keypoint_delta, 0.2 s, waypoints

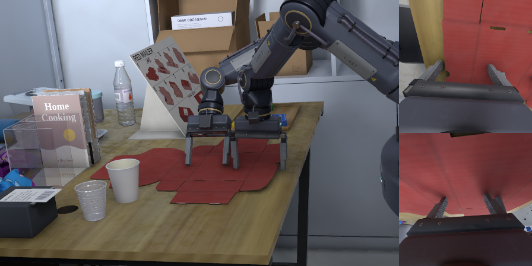R -33 528 1661, -16 81 -56, 96 0 -27, 90. L 99 531 1601, -4 100 1, -96 -4 28, 110. Base. Camera 1296, -3 26 96, 100 10 0

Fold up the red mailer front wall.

R497513499495501505503501501 L487501504501500499501499499 B500500500
